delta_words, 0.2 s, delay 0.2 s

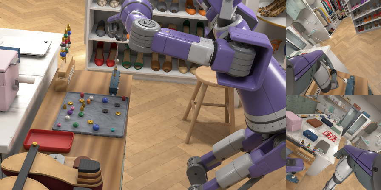R -40 459 1971, 0 100 0, -100 0 7, 96, tips 15 -12 123, 21 106 124, 4 106 125, -13 107 122. L -42 702 1845, -3 100 2, 68 3 -73, 8, tips 18 -30 107, 18 -62 108, 6 -45 65, -10 -42 58. Base. Camera 879, 4 46 89, 100 -9 0

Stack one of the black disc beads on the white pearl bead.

R right 0 L down 5 away 1 tipaway 0 close 8t500497498i501505498m500500500r500501500 B500500500
